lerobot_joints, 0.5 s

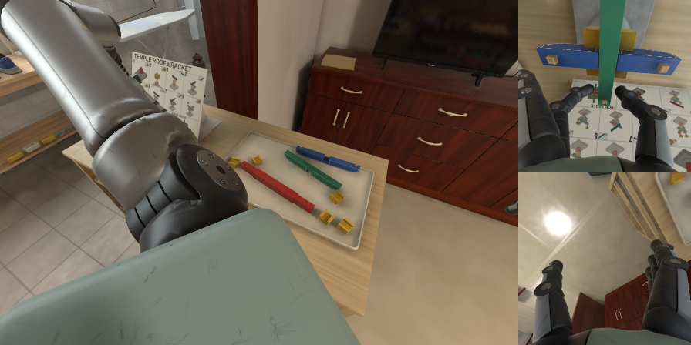R joints 132 -3 -127 69 -71 52 66, 591 -12 294, 0 0 -100, 0 100 0, 126, tips 0 -75 145, 23 74 147, 0 74 147, -23 74 147. L joints 40 126 -95 59 -47 52 -9, -9 866 166, 15 5 -99, -59 81 -5, 31, tips 0 25 145, 23 -100 132, 0 -24 147, -23 -101 131. Torso joints 674. Base. Head 65 48. Camera 86 76 599, 28 60 -75, 91 -42 0
{"right_j1.pos": 131.7, "right_j2.pos": -2.6, "right_j3.pos": -127.0, "right_j4.pos": 68.5, "right_j5.pos": -71.2, "right_j6.pos": 52.4, "right_j7.pos": 65.9, "right_grip.pos": 100, "right_thumb_x.pos": 0.0, "right_thumb_y.pos": -75.3, "right_thumb_z.pos": 145.1, "right_index_x.pos": 23.0, "right_index_y.pos": 73.6, "right_index_z.pos": 146.7, "right_middle_x.pos": 0.0, "right_middle_y.pos": 73.6, "right_middle_z.pos": 146.7, "right_ring_x.pos": -23.0, "right_ring_y.pos": 73.6, "right_ring_z.pos": 146.7, "left_j1.pos": 40.1, "left_j2.pos": 126.1, "left_j3.pos": -94.9, "left_j4.pos": 59.4, "left_j5.pos": -47.0, "left_j6.pos": 51.6, "left_j7.pos": -8.7, "left_grip.pos": 25, "left_thumb_x.pos": 0.0, "left_thumb_y.pos": 25.4, "left_thumb_z.pos": 145.1, "left_index_x.pos": 23.0, "left_index_y.pos": -99.6, "left_index_z.pos": 131.9, "left_middle_x.pos": 0.0, "left_middle_y.pos": -23.7, "left_middle_z.pos": 146.7, "left_ring_x.pos": -23.0, "left_ring_y.pos": -100.9, "left_ring_z.pos": 130.7, "t1.pos": 674.5, "forward.pos": 0.0, "left.pos": 0.0, "turn_left.pos": 0.0, "pan.pos": 64.9, "tilt.pos": 48.0}

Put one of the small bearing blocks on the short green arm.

{"right_j1.pos": 131.7, "right_j2.pos": -2.7, "right_j3.pos": -127.0, "right_j4.pos": 68.5, "right_j5.pos": -71.2, "right_j6.pos": 52.4, "right_j7.pos": 65.9, "right_grip.pos": 100, "right_thumb_x.pos": 0.0, "right_thumb_y.pos": -75.3, "right_thumb_z.pos": 145.1, "right_index_x.pos": 23.0, "right_index_y.pos": 73.6, "right_index_z.pos": 146.8, "right_middle_x.pos": 0.0, "right_middle_y.pos": 73.6, "right_middle_z.pos": 146.8, "right_ring_x.pos": -23.0, "right_ring_y.pos": 73.6, "right_ring_z.pos": 146.8, "left_j1.pos": 34.0, "left_j2.pos": 128.4, "left_j3.pos": -91.2, "left_j4.pos": 57.9, "left_j5.pos": -48.6, "left_j6.pos": 57.0, "left_j7.pos": -9.5, "left_grip.pos": 25, "left_thumb_x.pos": 0.0, "left_thumb_y.pos": 25.6, "left_thumb_z.pos": 145.2, "left_index_x.pos": 23.0, "left_index_y.pos": -103.2, "left_index_z.pos": 128.4, "left_middle_x.pos": 0.0, "left_middle_y.pos": -24.0, "left_middle_z.pos": 146.2, "left_ring_x.pos": -23.0, "left_ring_y.pos": -102.8, "left_ring_z.pos": 128.8, "t1.pos": 674.4, "forward.pos": -0.1, "left.pos": 0.0, "turn_left.pos": 0.0, "pan.pos": 64.8, "tilt.pos": 48.0}
